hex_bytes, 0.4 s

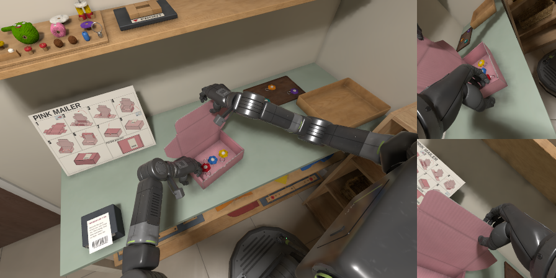R -26 545 569, -32 87 37, -57 -49 66, 36, tips 15 22 124, 21 72 125, 4 73 125, -13 73 122, -27 75 110. L -98 731 351, 4 100 4, -74 6 -67, 39, tips 15 -20 124, 21 -74 125, 4 -74 125, -12 -75 121, -28 -76 110. Base. Camera 1640, -4 80 60, 100 4 0

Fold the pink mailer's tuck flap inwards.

7FD802812800800800B438068418098007C77FE8007CC8018007C28008017DA8008047FE80080B8037FF93A8008008008007EF8097F47F47FB800800800800800800800800800
